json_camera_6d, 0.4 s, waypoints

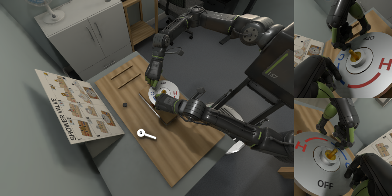R 49 -69 744, 1 60 80, -33 76 -57, 21, tips 17 21 106, 17 72 107, 6 44 74, -10 40 66, -22 39 60. L 82 39 688, -7 36 93, 77 61 -18, 22, tips 16 -20 107, 17 -72 107, 6 -43 74, -10 -40 66, -22 -39 59. Camera 720, -7 -46 -88
{"right": {"position": [0.049, -0.069, 0.744], "rotation": [0.945, 0.258, -0.202, -0.328, 0.756, -0.566], "gripper": 0.021, "thumb": [0.017, 0.021, 0.106], "index": [0.017, 0.072, 0.107], "middle": [0.006, 0.044, 0.074], "ring": [-0.010, 0.040, 0.066], "little": [-0.022, 0.039, 0.060]}, "left": {"position": [0.082, 0.039, 0.688], "rotation": [0.631, -0.705, 0.325, 0.772, 0.610, -0.176], "gripper": 0.022, "thumb": [0.016, -0.020, 0.107], "index": [0.017, -0.072, 0.107], "middle": [0.006, -0.043, 0.074], "ring": [-0.010, -0.040, 0.066], "little": [-0.022, -0.039, 0.059]}}

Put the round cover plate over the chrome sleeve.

{"right": {"position": [0.049, -0.065, 0.754], "rotation": [0.942, 0.266, -0.203, -0.335, 0.739, -0.584], "gripper": 0.006, "thumb": [0.020, 0.029, 0.104], "index": [0.016, 0.072, 0.108], "middle": [0.006, 0.044, 0.075], "ring": [-0.010, 0.040, 0.066], "little": [-0.021, 0.039, 0.060]}, "left": {"position": [0.083, 0.040, 0.697], "rotation": [0.631, -0.706, 0.323, 0.771, 0.616, -0.159], "gripper": 0.007, "thumb": [0.021, -0.027, 0.104], "index": [0.017, -0.073, 0.107], "middle": [0.006, -0.044, 0.074], "ring": [-0.010, -0.040, 0.065], "little": [-0.021, -0.039, 0.059]}}
